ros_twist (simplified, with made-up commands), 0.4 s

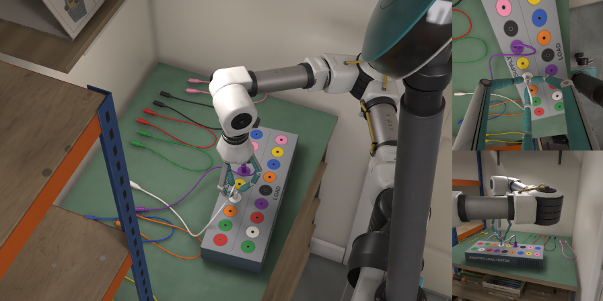R 451 -296 103, 0 0 -100, -76 66 0, 20, tips 0 -16 199, 14 8 199, -15 8 199. Base. Camera 89 587 1486, 24 -56 -79, -92 -39 -1

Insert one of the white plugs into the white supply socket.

twist: {linear: {x: 0.000, y: 0.000, z: 0.000}, angular: {x: 0.00, y: 0.00, z: 0.00}}
gripper: {position: 0.010}
thumb: {thumb_x: 0.000, thumb_y: 0.011, thumb_z: -0.002}
index: {index_x: -0.017, index_y: -0.009, index_z: -0.005}
middle: {middle_x: 0.017, middle_y: -0.009, middle_z: -0.005}
cmd_vel: {linear: {x: 0.000, y: 0.000}, angular: {z: 0.000}}
